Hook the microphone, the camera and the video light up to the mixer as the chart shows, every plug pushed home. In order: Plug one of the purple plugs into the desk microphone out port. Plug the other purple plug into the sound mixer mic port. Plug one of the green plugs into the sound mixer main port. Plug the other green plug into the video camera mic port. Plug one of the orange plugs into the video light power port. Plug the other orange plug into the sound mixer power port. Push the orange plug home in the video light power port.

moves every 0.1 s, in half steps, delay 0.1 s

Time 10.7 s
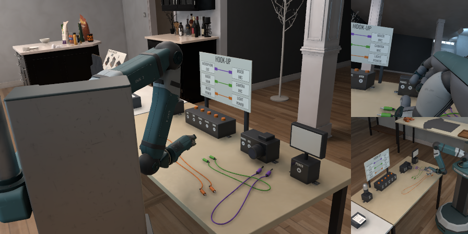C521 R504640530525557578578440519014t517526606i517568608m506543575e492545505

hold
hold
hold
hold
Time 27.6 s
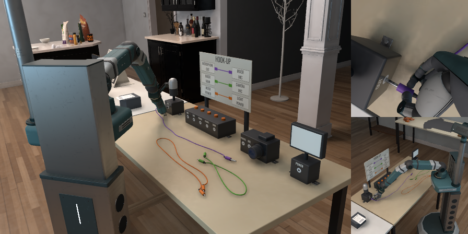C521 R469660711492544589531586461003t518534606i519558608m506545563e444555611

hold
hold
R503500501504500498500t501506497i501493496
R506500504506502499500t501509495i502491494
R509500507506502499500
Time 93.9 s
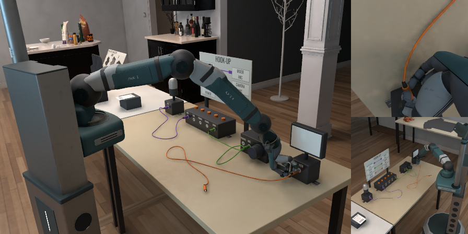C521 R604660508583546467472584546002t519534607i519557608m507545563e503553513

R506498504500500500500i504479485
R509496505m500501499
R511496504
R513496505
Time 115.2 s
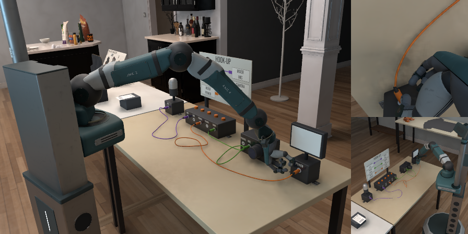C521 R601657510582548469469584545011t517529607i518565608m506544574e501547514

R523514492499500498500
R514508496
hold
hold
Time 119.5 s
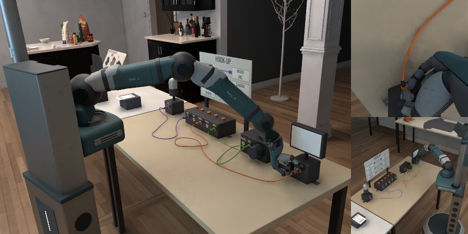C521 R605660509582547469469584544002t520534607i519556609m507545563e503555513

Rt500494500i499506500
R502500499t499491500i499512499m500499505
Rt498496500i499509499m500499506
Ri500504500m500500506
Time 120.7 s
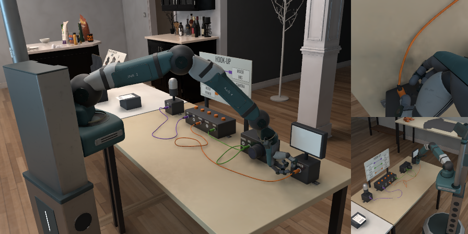C521 R600657510582547469469584545012t518527607i517566608m507543574e502550513

R416452492509516501500t500497500i500503500
R408450483513526501500
R405452476516532502500t499495500i499505500
R403452472516534502500
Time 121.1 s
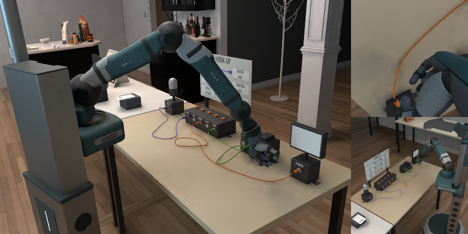C521 R582647508578549461476580555016t518525607i517569608m507543574e495531513

R405452471518536501500t499495500i499505500
R409454471517536499500
R416458473515532500500t499496500i499505500
R436468477512524502500t499496500
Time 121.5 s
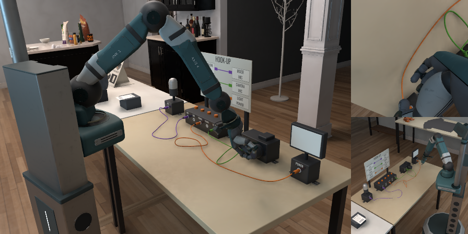C521 R562637502567554449492573568024t517520607i516574608m507543574e483514511

R459480485507516501500
R481492491t500498500
R495498493501504502500
hold
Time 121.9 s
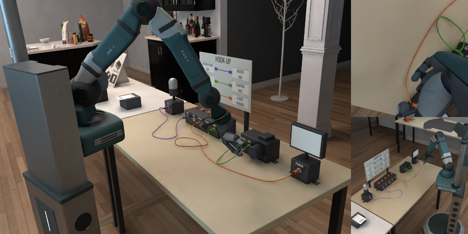C521 R554633499562557446499570572028t516517607i516577608m507543574e477507510

hold
R500500500500500500500
hold
hold
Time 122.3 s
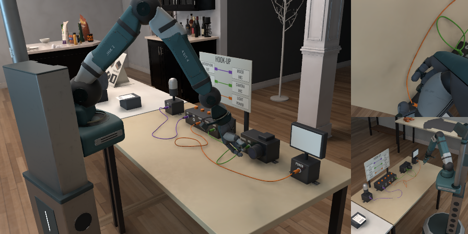C521 R554633499561557445499570572029t516517607i516577608m507543574e477507509

hold
hold
hold
hold
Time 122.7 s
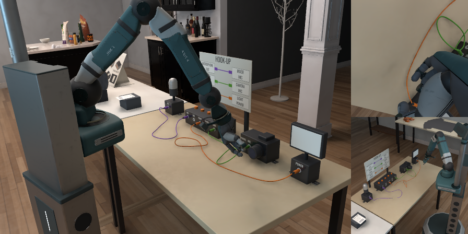C521 R554633499561557445499570572029t516517607i516577608m507543574e477507509

done
